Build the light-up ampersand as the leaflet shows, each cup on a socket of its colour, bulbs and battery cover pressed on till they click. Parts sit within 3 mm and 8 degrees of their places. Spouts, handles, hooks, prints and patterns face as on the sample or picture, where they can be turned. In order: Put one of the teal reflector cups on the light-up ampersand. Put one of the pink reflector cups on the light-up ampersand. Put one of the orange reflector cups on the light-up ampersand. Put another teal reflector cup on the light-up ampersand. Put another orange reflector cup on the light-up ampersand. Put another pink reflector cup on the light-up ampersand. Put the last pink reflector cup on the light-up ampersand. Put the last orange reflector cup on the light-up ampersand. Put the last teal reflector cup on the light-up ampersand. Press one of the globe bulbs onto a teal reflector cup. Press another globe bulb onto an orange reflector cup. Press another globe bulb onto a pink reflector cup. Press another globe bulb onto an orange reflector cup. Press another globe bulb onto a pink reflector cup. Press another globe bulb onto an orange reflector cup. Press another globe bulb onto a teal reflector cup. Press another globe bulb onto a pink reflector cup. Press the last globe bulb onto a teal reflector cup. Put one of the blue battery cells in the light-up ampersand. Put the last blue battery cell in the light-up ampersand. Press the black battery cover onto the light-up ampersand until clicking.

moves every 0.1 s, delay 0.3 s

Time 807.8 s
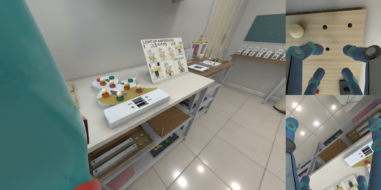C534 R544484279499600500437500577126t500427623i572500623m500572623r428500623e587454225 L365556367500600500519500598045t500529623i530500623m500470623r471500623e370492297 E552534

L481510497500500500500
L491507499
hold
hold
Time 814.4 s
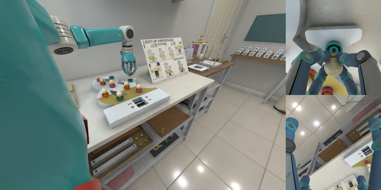C534 R544484279499600500437500577126t500427623i572500623m500572623r428500623e587454225 L475561394499600499519501598013t500513621i513500621m500486621r486500621e425505343 E552534

L499511499
L499514499
L499517499
L499518499
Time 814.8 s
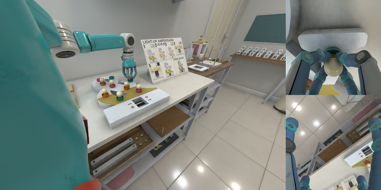C534 R544484279499600500437500577126t500427623i572500623m500572623r428500623e587454226 L476567394500600500519500598013t500513621i513500621m500486620r486500621e426508342 E552534

hold
hold
L499507499t500488493i482500490m500518490r518500490
L499500499t500499500i499500500m500501500r501500500
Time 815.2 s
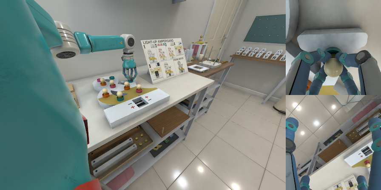C534 R544484279500600500437499577126t500427623i572500623m500572623r428500623e587455226 L476568395500600501520499598013t500513621i513500620m500486620r486500620e427508342 E552534

L499498499t500501500i501500500m500499500r499500500
Lt500502500i502500500m500498500r498500500
L499499499t500503499i503500499m500497499r497500499
Lt500509500i509500500m500491500r492500500
Lt500514501i513500501m500488501r487500501
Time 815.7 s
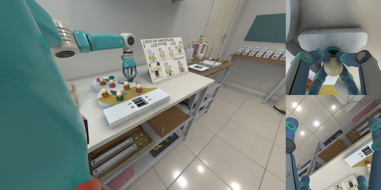C534 R544484279499600500437500577126t500427623i572500623m500572623r428500623e587454225 L476567393499600500520501598017t500515622i515500621m500484621r484500621e426507341 E552534

L500496500t500511502i512500502m500490502r489500502
L500490500m500493502
L498482499t500502501e496497500
L489476496i502500501
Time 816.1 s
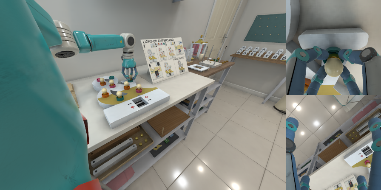C534 R544484279499600500437500577126t500427623i572500623m500572623r428500623e587454225 L475567393499600499519501598032t500523622i521500621m500478621r478500621e426507342 E552534

L479474493
L465478490
L454486487
L449493485
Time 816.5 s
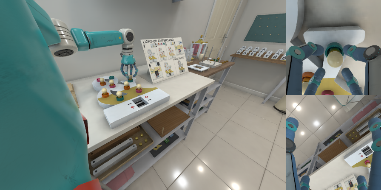C534 R544484279499600500437500577126t500427623i572500623m500572623r428500623e586454225 L474561393499600500519501598044t500529623i529500623m500471623r471500623e423506342 E552534

L449497485500500501500e457488479
L449498485e461489477
L449499486e463489475
L449499486500501500500e465489473
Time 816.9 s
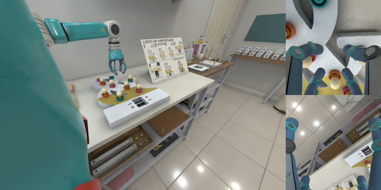C534 R544484279499600500437500577126t500427623i572500623m500572623r428500623e587454225 L456555388500600500519500598045t500529623i530500623m500471623r471500623e406499336 E552534

L449500485
L448500485
L448500486500500501500
L449500486
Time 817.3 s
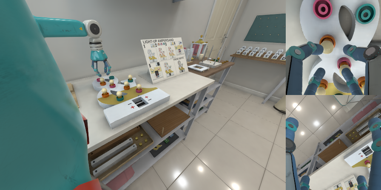C534 R544484279499600500437500577126t500427623i572500623m500572623r428500623e587454225 L434554382499600500519500598045t500529623i530500623m500471623r471500623e390494325 E552534

L448500486
L449499486
L448499486500500501500
L448500487
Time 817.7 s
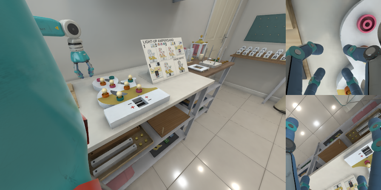C534 R544484279499600500437500577126t500427623i572500623m500572623r428500623e587454225 L412554376499600501519500598045t500529623i530500623m500471623r471500623e378491313 E552534

L449500487
L448499487e491501477
L448498487e495511478
L448499487500500501500e496508481
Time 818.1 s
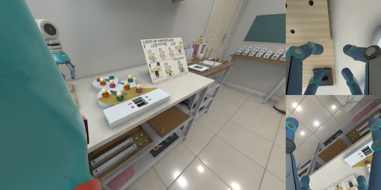C534 R544484279499600500437500577126t500427623i572500623m500572623r428500623e587454225 L389554369498600501519499598045t500529623i530500623m500471623r471500623e371489301 E552534

L448500487e498507485
L448500487e500510488
L449502487
L453505488501500501500
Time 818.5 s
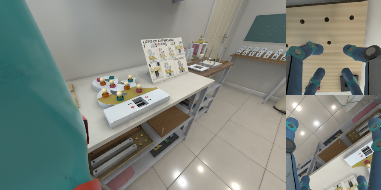C534 R544484279500600500437500577126t500427623i572500623m500572623r428500623e587454225 L367554363498600501519499598045t500529623i530500623m500471623r471500623e368491291 E552534

L460508490
L472512493
L484513497
L493509499
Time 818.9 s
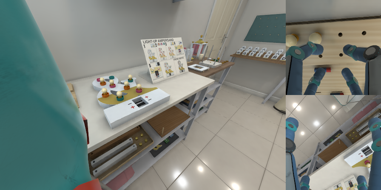C534 R544484279500600500437500577126t500427623i572500623m500572623r428500623e587454225 L345555357497600501519499598045t500529623i530500623m500471623r471500623e368493288 E552534

hold
hold
hold
L500507500t500496500i496500500m500503500r503500500
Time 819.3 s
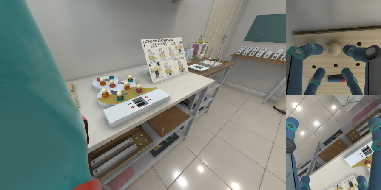C534 R544484279500600500437500577126t500427623i572500623m500572623r428500623e587454225 L337560355497600502519499598045t500529623i530500623m500471623r471500623e369494290 E552534

L500516501t500493498i490500497m500509498r509500498
L499520501t500497500i497500500m500502500r502500500
L499519501t500492497i488500496m500511496r511500496
L500515501t500484493i478500490m500522490r522500490
